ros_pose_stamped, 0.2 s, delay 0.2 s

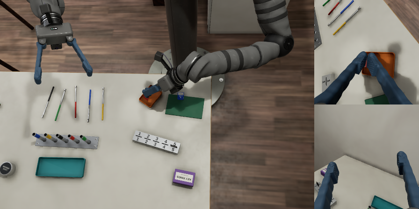R 619 -143 355, 81 58 -7, 56 -74 37, 124. L 493 15 55, 21 -68 -71, -80 30 -53, 0. Camera 873 296 1031, -32 -22 -92, -31 94 -12
right_pose: {position: {x: 0.6193, y: -0.1426, z: 0.3554}, orientation: {x: -0.642, y: -0.350, z: -0.677, w: 0.084}}
right_gripper: {position: 0.1240}
left_pose: {position: {x: 0.4934, y: 0.0150, z: 0.0552}, orientation: {x: 0.458, y: -0.802, z: 0.374, w: 0.081}}
left_gripper: {position: 0.0004}

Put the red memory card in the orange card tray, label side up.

right_pose: {position: {x: 0.6192, y: -0.1426, z: 0.3554}, orientation: {x: -0.642, y: -0.350, z: -0.677, w: 0.084}}
left_pose: {position: {x: 0.4932, y: 0.0152, z: 0.0450}, orientation: {x: 0.458, y: -0.803, z: 0.374, w: 0.080}}
left_gripper: {position: 0.0000}
